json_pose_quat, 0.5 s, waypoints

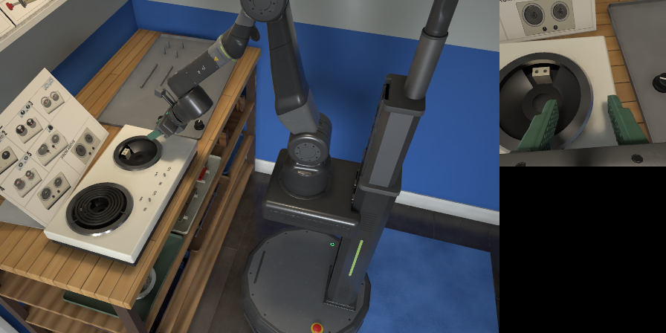R 560 22 135, 72 -7 -69, -4 -100 5, 52. Base. Camera 3 861 1016, 19 -65 -74, -96 -28 0
{"arm": {"position": [0.560, 0.022, 0.135], "rotation": [0.034, 0.920, -0.010, 0.390], "gripper": 0.052}, "base": [0.000, 0.000, 0.000]}

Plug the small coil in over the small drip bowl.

{"arm": {"position": [0.533, -0.180, 0.134], "rotation": [0.031, 0.903, -0.057, 0.425]}}
